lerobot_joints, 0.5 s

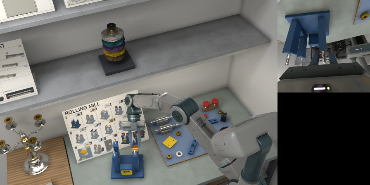R joints -21 57 6 63 26 94 39, 511 327 153, -68 23 -70, -33 -94 0, 28. Torso joints 579. Base. Camera -442 552 1417, 71 -20 -68, -33 -94 -6
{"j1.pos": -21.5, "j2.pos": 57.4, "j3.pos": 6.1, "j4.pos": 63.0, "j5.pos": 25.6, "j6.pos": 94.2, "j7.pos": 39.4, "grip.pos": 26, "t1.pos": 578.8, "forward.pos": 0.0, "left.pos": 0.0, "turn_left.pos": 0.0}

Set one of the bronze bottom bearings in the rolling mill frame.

{"j1.pos": -21.5, "j2.pos": 62.8, "j3.pos": 6.0, "j4.pos": 63.0, "j5.pos": 25.2, "j6.pos": 89.5, "j7.pos": 36.9, "grip.pos": 0, "t1.pos": 578.8, "forward.pos": 0.0, "left.pos": 0.0, "turn_left.pos": 0.0}
